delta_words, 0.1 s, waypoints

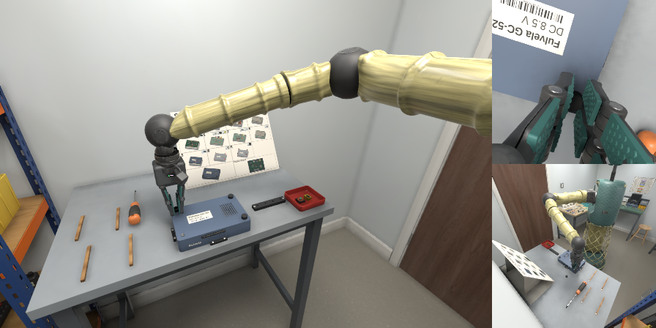R -208 411 549, 0 100 0, -90 0 -43, 13. Base. Camera 472, 0 44 90, 100 -1 0

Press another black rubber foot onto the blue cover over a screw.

R right 1 down 9 near 1 tipaway 0 close 13 B500500500
